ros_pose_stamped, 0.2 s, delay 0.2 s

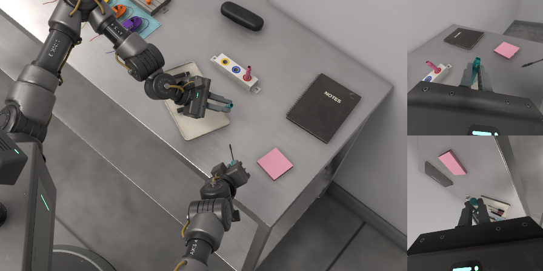R 604 209 955, 31 72 -61, -78 -17 -60, 13. L 602 400 960, 89 -4 -45, -22 -91 -36, 14. Camera 408 -462 2326, 8 49 -87, 100 -7 5
right_pose: {position: {x: 0.6042, y: 0.2086, z: 0.9552}, orientation: {x: -0.762, y: 0.475, z: 0.064, w: 0.434}}
right_gripper: {position: 0.0135}
left_pose: {position: {x: 0.6015, y: 0.4004, z: 0.9600}, orientation: {x: -0.828, y: 0.195, z: -0.517, w: 0.096}}
left_gripper: {position: 0.0138}

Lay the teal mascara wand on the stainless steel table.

right_pose: {position: {x: 0.6165, y: 0.2289, z: 0.9268}, orientation: {x: -0.640, y: 0.623, z: 0.236, w: 0.383}}
right_gripper: {position: 0.0001}
left_pose: {position: {x: 0.6111, y: 0.4752, z: 0.9667}, orientation: {x: -0.795, y: -0.054, z: -0.591, w: 0.127}}
left_gripper: {position: 0.0002}
